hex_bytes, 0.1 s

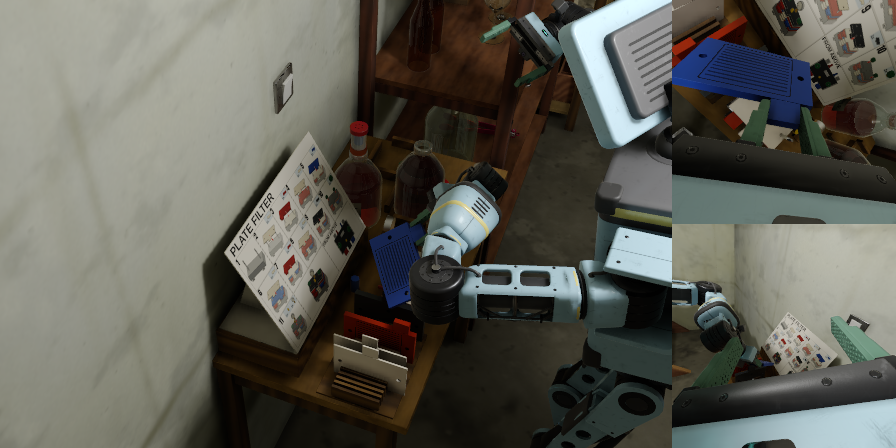R 349 966 1454, -81 7 -59, -56 -43 71, 110. L 182 1284 1259, -57 81 14, -24 -32 92, 35. Base. Camera 1544, 0 71 71, 100 0 0

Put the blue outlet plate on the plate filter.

80080080080080080000077481781F7C08838B7C53800800800
